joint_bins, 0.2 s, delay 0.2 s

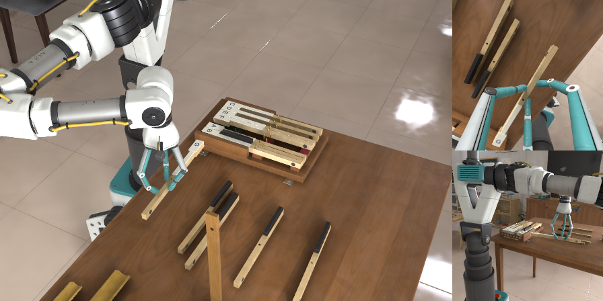R joints 113 113 -106 136 -96 92 29, 257 -402 808, 0 0 -100, -99 11 0, 28, tips 0 -7 200, 23 13 199, -23 14 200. Torso joints 244. Base. Camera 727 -1265 1764, -26 71 -66, 94 33 -2

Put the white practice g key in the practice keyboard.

127 101 130 122 134 124 120 19 128 128 128 128 128 128 128 128 128 128 128 128 128
